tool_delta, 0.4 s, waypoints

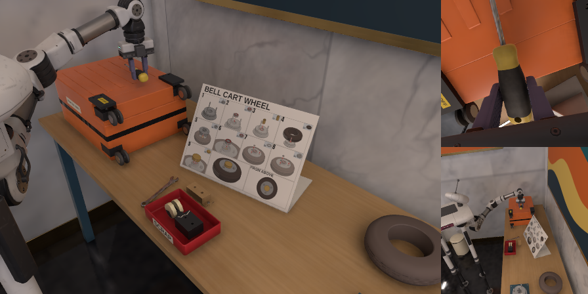R -288 467 1185, 0 100 0, 84 0 55, 33. Base. Camera 745, 0 55 84, 100 0 0

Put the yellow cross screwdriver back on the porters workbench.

R428467488500500566469 B500500499
